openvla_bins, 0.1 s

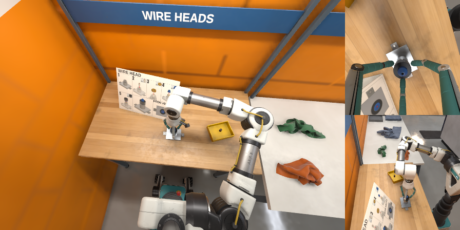R 7 98 886, 0 47 88, -88 42 -23, 51, tips 0 -32 199, 27 16 199, -28 17 200. Base. Head 5 62. Camera 904, 0 -47 -89

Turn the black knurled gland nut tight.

128 128 128 128 109 91 76 128 127 128 128 128 128 128 128 128 128 128 128 128 128
